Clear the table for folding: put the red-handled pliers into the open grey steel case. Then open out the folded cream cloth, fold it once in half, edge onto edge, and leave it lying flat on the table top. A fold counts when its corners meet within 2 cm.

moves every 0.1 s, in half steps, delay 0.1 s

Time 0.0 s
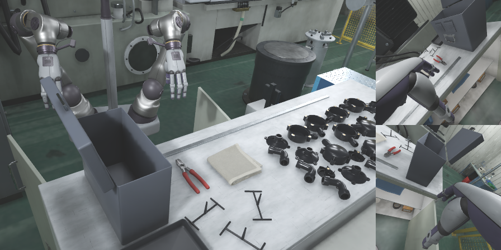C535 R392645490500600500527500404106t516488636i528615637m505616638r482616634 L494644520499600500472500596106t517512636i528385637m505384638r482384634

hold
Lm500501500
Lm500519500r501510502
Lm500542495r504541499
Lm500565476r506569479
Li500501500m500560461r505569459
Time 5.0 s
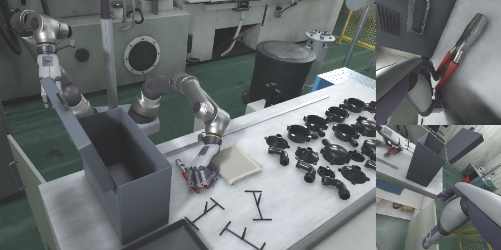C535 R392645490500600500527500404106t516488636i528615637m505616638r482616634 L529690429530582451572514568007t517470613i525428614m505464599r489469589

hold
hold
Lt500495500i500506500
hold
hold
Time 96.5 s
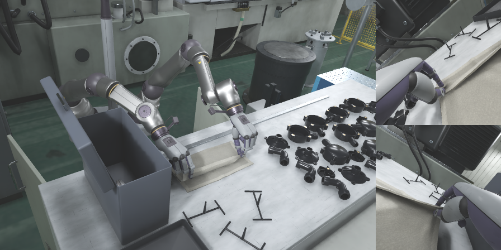C535 R511682435533590473548459423000t518552636i524568637m505534584r489527571 L566682470511598483447521582000t520458635i523440636m506468580r489472571

Rt499477502i501510501m500501508r500502514 Lt497518502i502482502m500497512r500497513
Rt499478502i501513502m500502508r500503514 Lt497520501i502480502m500497510r500498510
Rt499480501i501510501m500502507 Lt498514500i501487501m500496510r500498509
Rt499490499i500503500m500502508 Lt500505500m500498508
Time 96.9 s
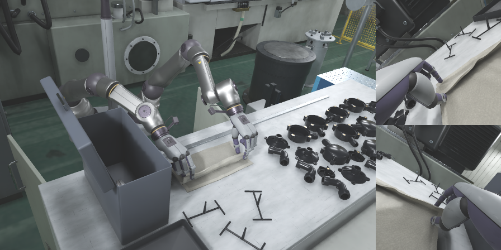C535 R511682435533590473548459423012t517529637i525579638m506535593r489530587 L566682470511598483447521582017t516476637i525421638m506465593r489470585

Lm500499506
Rt500498500 Li500501500
hold
hold
R500494497497500498500 L498494499
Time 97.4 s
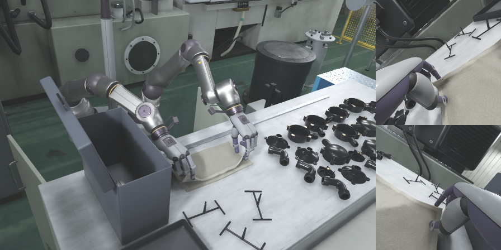C535 R511682435533590473548459423018t517523637i525579638m506537599r489530588 L566682470511598483447521582018t517477637i525421638m506464599r489469588

R500486500497500495500 L500486497
R500478500495500493500 L501476498
R500468500494500495500 L503468500
R496460505 L498458503
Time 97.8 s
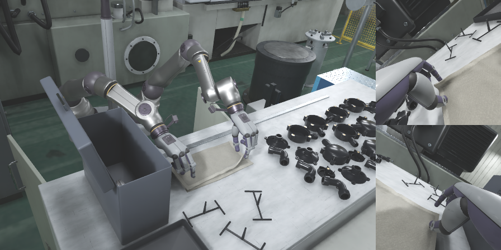C535 R511678435536588470547455424018t517523637i525579638m506537599r489531588 L566680470511598483447521582018t517477637i525421638m505464599r489469588

R493452515 L492452514
R482446526502500501500 L483446528
R473444540505500507500 L472444542
R464444556509500512500 L461448556502500501500
